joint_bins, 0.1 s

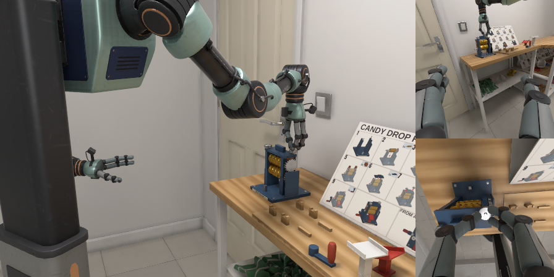R joints 42 10 61 7 -104 122, 620 -328 1034, 0 -1 -100, -60 -80 1, 11, tips 0 -15 145, 12 13 147, -12 13 146. L joints -12 24 63 -54 79 132, 373 226 931, 44 -90 -2, -88 -43 -19, 126, tips 0 75 145, 12 -74 147, -12 -74 147. Torso joints 886. Base. Camera -523 -693 1339, 83 51 -23, 52 -85 -2

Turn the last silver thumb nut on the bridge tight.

128 128 127 129 129 168 24 128 128 128 128 128 128 128 128 128 128 128 128 128 128 128 255 128 128 128 128 128 128 128 128 128 128 128 128 128
